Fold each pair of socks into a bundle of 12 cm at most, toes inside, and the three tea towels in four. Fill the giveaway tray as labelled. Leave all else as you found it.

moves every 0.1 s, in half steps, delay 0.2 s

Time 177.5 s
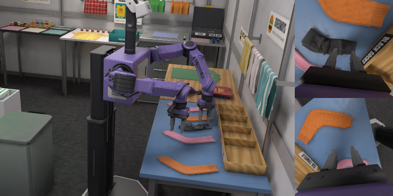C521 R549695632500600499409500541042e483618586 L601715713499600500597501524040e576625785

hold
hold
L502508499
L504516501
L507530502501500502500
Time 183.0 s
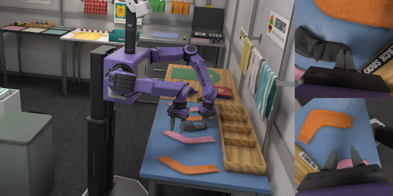C521 R549695632500600499409500541042e483618586 L601726712498600500597502525006e577630782

L486470496503508484500
L484472497503508484500
L482474495503510482500
L482476495503510482500
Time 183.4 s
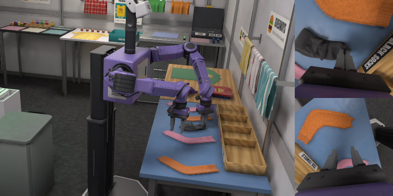C521 R549695632500600499409500541042e483618586 L599721712507600501598493521006e577624781

L481476493503510484500e495478497
L481480493504510486495
L482482495502510487500
L486488496501508489500
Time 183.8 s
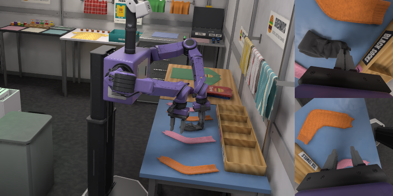C521 R549695632500600499409500541042e483618586 L596717711517599503597483515005e576620781

L489492497502506493500
hold
hold
hold
